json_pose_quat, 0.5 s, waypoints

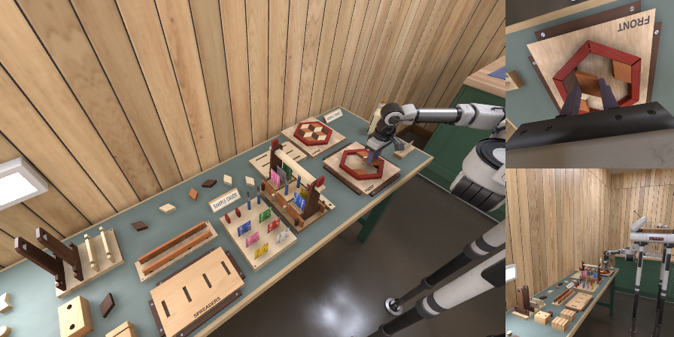R 574 -123 71, 0 0 -100, 1 100 0, 33. Base. Camera 243 703 809, 58 -38 -72, -58 -82 -4
{"arm": {"position": [0.574, -0.123, 0.071], "rotation": [0.002, -0.005, -1.000, 0.000], "gripper": 0.033}, "base": [0.000, 0.000, 0.000]}

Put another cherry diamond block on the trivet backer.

{"arm": {"position": [0.576, -0.124, 0.063], "rotation": [0.002, -0.005, -1.000, -0.001], "gripper": 0.023}}
